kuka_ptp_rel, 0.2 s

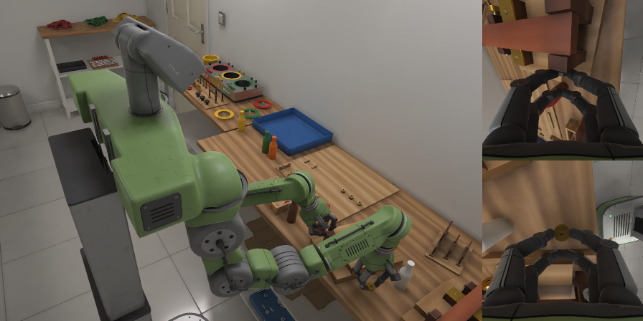R joints 15 11 44 60 64 -153 -116, 550 -325 57, 0 -1 -100, -97 24 0, 20, tips 18 -19 146, 18 17 146, -18 6 142, -18 -7 142. L joints -39 -6 69 49 18 -100 55, 552 -117 94, 50 -13 -86, -83 20 -51, 8, tips 18 12 145, 18 -12 145, -18 -6 145, -18 4 145. Torso joints 710. Base. Camera -140 -634 961, 44 67 -59, 85 -52 4

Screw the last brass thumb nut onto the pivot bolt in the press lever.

R: PTP_REL {A1 5.41, A2 -3.52, A3 9.82, A4 -5.44, A5 15.76, A6 -3.43, A7 0.41}
R: GRIP(5.4)
L: PTP_REL {A1 0.01, A2 0.08, A3 -0.04, A4 -0.06, A5 0.00, A6 0.01, A7 -0.01}
L: GRIP(0.0)
